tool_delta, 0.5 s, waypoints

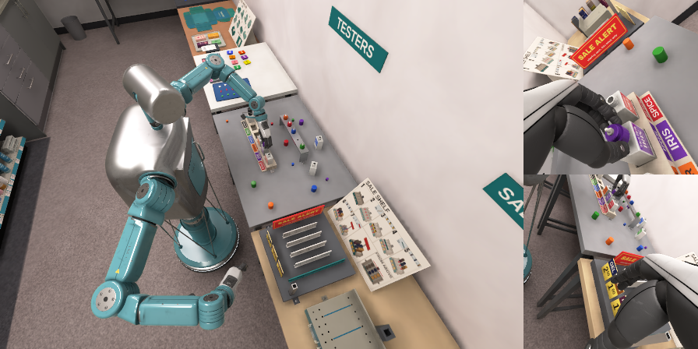R -116 926 166, 0 100 0, 42 0 91, 96, tips 15 -12 123, 21 106 124, 4 106 125. L -2 1014 898, 1 100 -1, -48 1 88, 19, tips 16 -30 124, 24 -65 125, 5 -63 125. Base. Camera 1114, -2 83 56, 100 2 0

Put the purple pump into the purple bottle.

R500500500500500500500 L501499501500502620485t500485495i499508498m500507498
